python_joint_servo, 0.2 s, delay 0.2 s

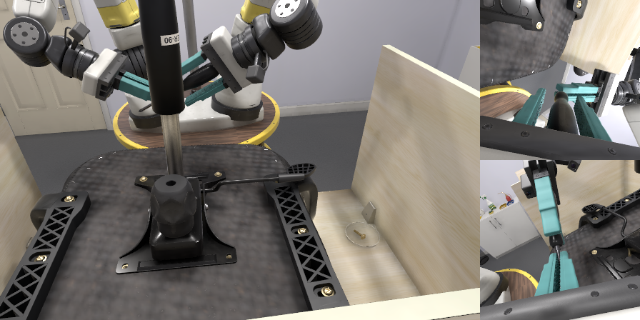R joints -19 2 -42 135 57 74 -128, 409 -64 373, 12 89 -44, 97 -20 -15, 5. L joints 33 13 35 119 43 73 -23, 421 -21 393, -25 -82 -51, 2 -54 84, 50. Camera 1071 21 645, -82 10 -56, 13 99 -2
right.servo_j([-0.336, 0.039, -0.725, 2.353, 0.992, 1.299, -2.238])
right.gripper.move(0.005)
left.servo_j([0.569, 0.221, 0.619, 2.073, 0.745, 1.278, -0.406])
left.gripper.move(0.050)

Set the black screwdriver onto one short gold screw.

right.servo_j([-0.335, 0.040, -0.725, 2.353, 0.993, 1.302, -2.240])
right.gripper.move(0.000)
left.servo_j([0.566, 0.221, 0.620, 2.076, 0.748, 1.274, -0.405])
left.gripper.move(0.010)
